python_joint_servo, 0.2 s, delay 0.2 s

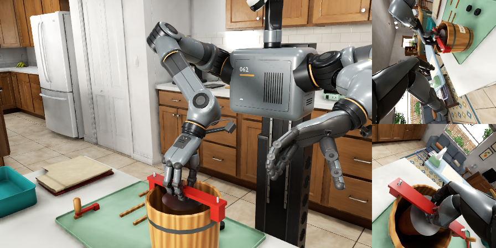R joints 109 34 -115 102 63 -54 107, 604 40 214, -1 -2 -100, 100 -3 -1, 26, tips 17 23 123, 25 65 124, 6 65 124, -14 43 56. L joints 63 109 -69 124 113 -21 -71, 584 331 320, 69 15 -71, -21 98 0, 96, tips 17 13 122, 29 -106 123, 6 -107 125, -18 -107 121. Torso joints 718. Camera 1134 516 576, -73 -63 -26, -65 76 -3
right.servo_j([1.910, 0.585, -2.014, 1.784, 1.102, -0.942, 1.870])
right.gripper.move(0.026)
right.move_thumb(0.017, 0.023, 0.123)
right.move_index(0.025, 0.065, 0.124)
right.move_middle(0.006, 0.065, 0.124)
right.move_ring(-0.014, 0.043, 0.056)
left.servo_j([1.106, 1.898, -1.205, 2.168, 1.967, -0.362, -1.243])
left.gripper.move(0.096)
left.move_thumb(0.017, 0.013, 0.122)
left.move_index(0.029, -0.106, 0.123)
left.move_middle(0.006, -0.107, 0.125)
left.move_ring(-0.018, -0.107, 0.121)
torso.move(0.718)

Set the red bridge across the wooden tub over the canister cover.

right.servo_j([1.907, 0.585, -2.014, 1.784, 1.101, -0.942, 1.871])
right.gripper.move(0.027)
right.move_thumb(0.017, 0.021, 0.123)
right.move_index(0.025, 0.067, 0.125)
right.move_middle(0.006, 0.066, 0.124)
right.move_ring(-0.013, 0.043, 0.057)
left.servo_j([1.106, 1.897, -1.205, 2.167, 1.966, -0.362, -1.242])
left.move_index(0.029, -0.106, 0.124)
